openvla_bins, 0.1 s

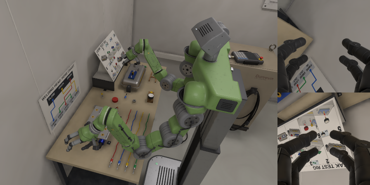R -110 -248 1507, -57 29 77, -65 41 -63, 22, tips 18 -19 147, 18 19 146, -18 19 146, -18 -19 147. L -302 252 925, -69 60 41, -60 -16 -78, 64, tips 18 40 147, 18 -40 147, -18 -39 146, -18 39 146. Base. Camera 1136, 7 -75 -66

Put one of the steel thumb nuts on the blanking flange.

128 128 128 128 128 128 44 128 128 128 128 128 128 128 128 128 128 128 128 128 128 128 128 128 128 130 128 128 128 128 128 128 128 128 128 128 128 128 130 138 129
